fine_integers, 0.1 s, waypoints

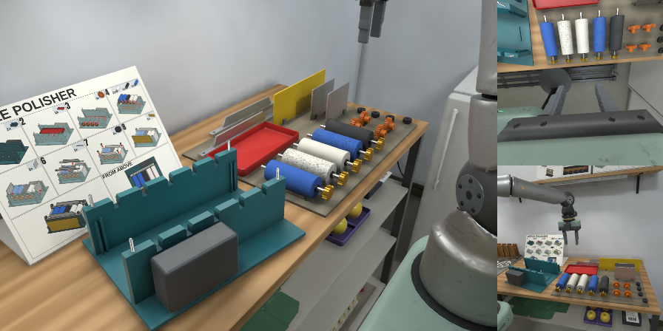R 383 -353 1189, -1 0 -100, 0 -100 0, 52. Base. Camera 36 516 1408, 52 -68 -52, -79 -61 0
38323,-35277,118918,31406,-23,-103,5166,0,0,0

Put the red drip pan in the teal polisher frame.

45337,-30974,113648,31416,-1,-1,3505,1,0,0
